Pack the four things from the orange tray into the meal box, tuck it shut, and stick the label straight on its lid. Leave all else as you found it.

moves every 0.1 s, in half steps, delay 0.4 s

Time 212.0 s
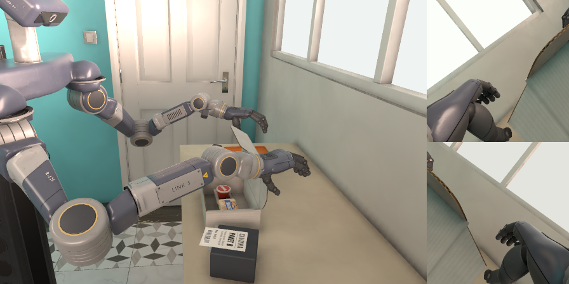C521 R552601437552581528571441539065t515507624i521587625m504587626r488588622l472589609e446590365 L541601527556581485422558522064t515493625i521413625m504413625r488413622l472410609e428614561

R496500501 L496498497
R489500504 L494498489
R483500507 L489500482
R481498507 L485500483
R481498505 L482498487
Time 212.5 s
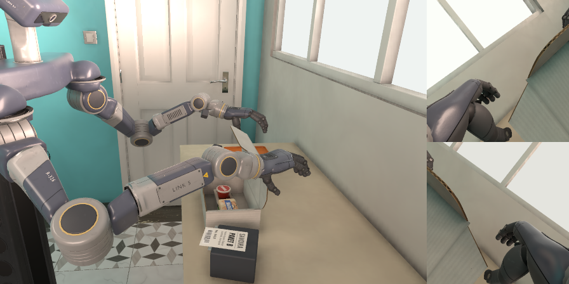C521 R552601437552581528571441539065t515507624i521587625m504587626r488588622l472589609e446590365 L541601527556581485422558522064t515493625i521413625m504413625r488413622l472410609e428614561

R479500503 L479500490
R477500502 L479500492
R473500504 L477500490e488506502
R471500503 L474500487t502501500
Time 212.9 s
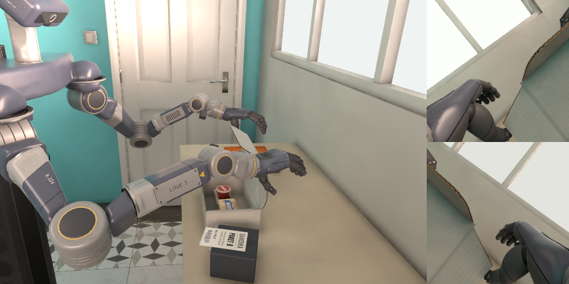C521 R549601439552581528571441539065t515507624i521587625m504587626r488588622l472589609e445592365 L539601524556581485422558522064t515493625i521413625m504413625r488413622l472410609e427615560

R469502505 L470502485
R466502510502500500500t503499500 L469502481t504500500
R465504516503496507500t505500500e495498493 L470504475497506506500t505499500
R466504523504488513500t507501500e506478491 L473504467494512513500t507498500
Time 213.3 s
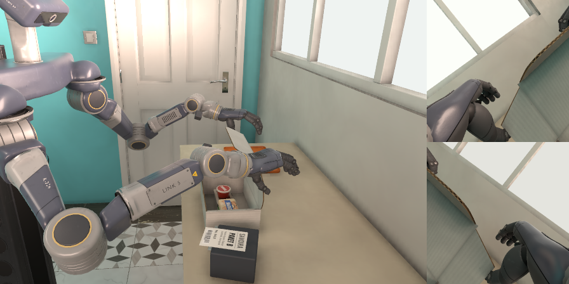C521 R545602439552581528571441539065t513507624i521587625m504587626r488588622l472589609e443594363 L535602523556581485422558522065t513493624i521413625m504413625r488413622l472410609e424617560

R473506530504480523500t508502501 L480506462490518521500t509497501
R480508533505476531500t508502501 L488508462487524528500
R484508534505476531500 L491506466487526528500t507497501
R483506530506478527500t505502500 L491504468488522524500
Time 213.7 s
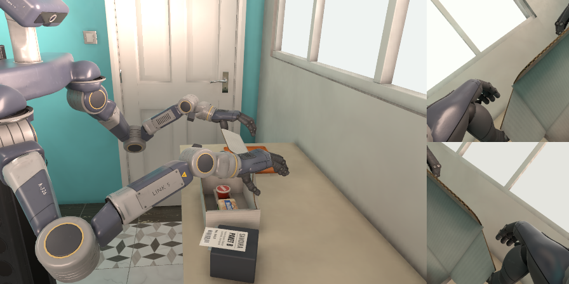C521 R538603441550582529572442539067t510505624i521587625m504587626r488588622l472589609e440597362 L529603520555582483421557523067t510495624i521413625m504413625r488413622l472410609e421619559

R481502527505484517500t504502500 L489504470491514517500
R482500525503492509500t503502500 L489502472496508510500t503498500
R484500524 L490500474t502498500
R486500522500500498500 L492500474498500498500
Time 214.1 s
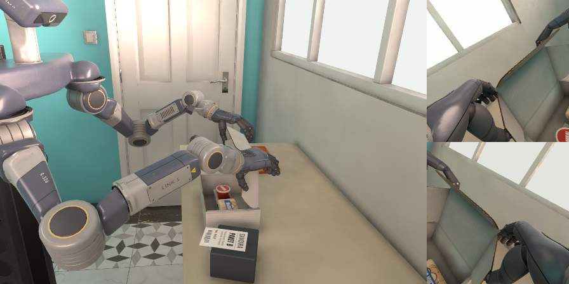C521 R532605448524589539574458552066t516506624i521587625m504587626r488588622l472589609e446588363 L525605511532589467416542534065t517494625i521413625m504413625r488413622l472410609e428612563

R485504520501500494500t502502500 L490504476499500494500t501499500
R479508515501500492500t502503500e493508495 L484508477501500492500e485516493
R468516507502500486500e478518484 L472516483502500486500t500499500e465530490
R462524500503500480500t501502500 L463524490503500480500e444548481
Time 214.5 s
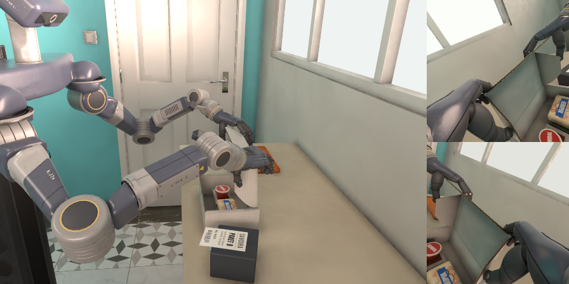C521 R529605453516590541574461555066t517506624i521587625m504587626r488588622l472589609e447588365 L523605505524590464415538538065t517493625i521413625m504413625r488413622l472410609e430612562

R460532497504502476500 L459532493502498476500e430558468
R462536496502502476500 L463536494502500476500t501499500e426560457
R468536497502500478500 L470536495504500478500e433552452
R476534498503500480500t501500501 L476534496503500480500t501500500
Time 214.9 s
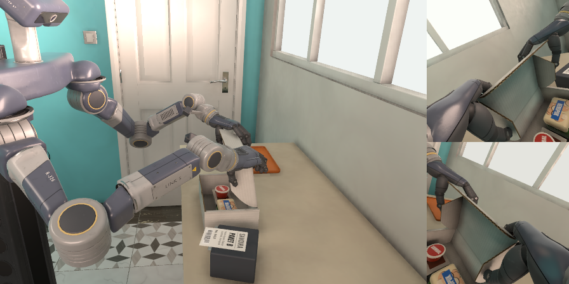C521 R525608457522588542571456555064t516508624i521587625m504587626r488588622l472589609e445590363 L520608501530588464418543538064t516493625i521413625m504413625r488413622l472410609e425616560

R482532499503500482500 L480534499503500482500
R484530499503500484500 L484532499503500484500i500501500
R488530500500500486500t501500500 L488530498502500486500t501500500
R490526498500500486500t500499500i500498501r500497500l500498500 L490524498500500488500t501500500i500502500
